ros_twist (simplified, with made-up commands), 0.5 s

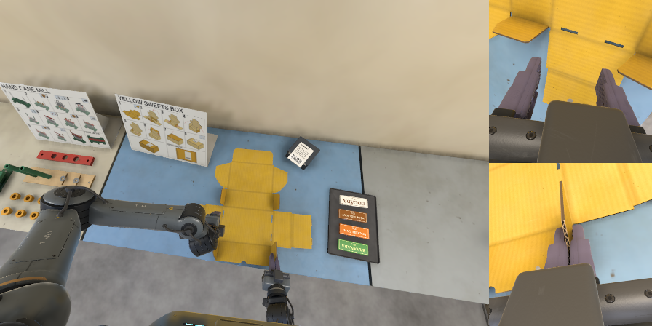R 155 -122 53, 78 3 -63, -4 -99 -11, 7. L 264 124 131, 32 0 -95, -95 0 -32, 63. Base. Camera 216 6 944, 36 4 -93, 10 -99 0

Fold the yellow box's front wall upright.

right_twist: {linear: {x: 0.060, y: 0.003, z: 0.022}, angular: {x: -0.03, y: 1.01, z: 0.03}}
right_gripper: {position: 0.000}
left_twist: {linear: {x: 0.000, y: 0.000, z: 0.000}, angular: {x: 0.00, y: 0.00, z: 0.00}}
left_gripper: {position: 0.063}
cmd_vel: {linear: {x: 0.000, y: 0.000}, angular: {z: 0.000}}
